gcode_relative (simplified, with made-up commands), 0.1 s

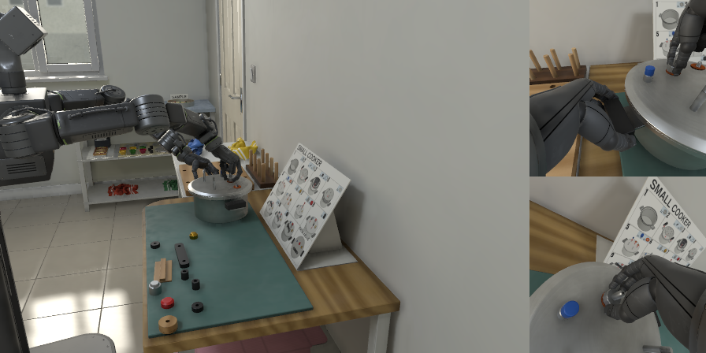R 662 -72 134, 1 1 -100, 78 -63 0, 20, tips 11 21 105, 21 54 105, 4 53 105, -8 33 51, -18 34 45. L 610 54 90, 0 -64 -77, -100 -1 1, 61, tips 12 -10 105, 17 -83 105, 3 -84 106, -11 -79 102, -23 -79 90. Base. Camera 184 -1386 624, 40 86 -33, 91 -42 0

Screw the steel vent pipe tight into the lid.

T1 G91 G1 X0.0 Y-0.1 Z1.8 A0.0 B0.0 C7.4 S19.1
T2 G91 G1 X0.0 Y0.0 Z0.0 A0.0 B0.0 C0.0 S46.5
